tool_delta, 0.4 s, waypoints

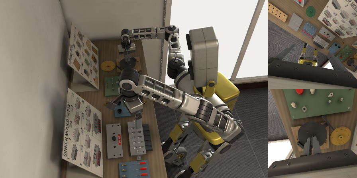R -85 1251 1353, 0 100 0, -98 0 -19, 7. L -38 863 610, 0 100 0, -45 0 89, 110. Base. Camera 2166, -2 76 65, 100 3 0

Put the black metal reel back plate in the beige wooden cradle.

R471489529500499572493 L500500499500500500500 B500500500
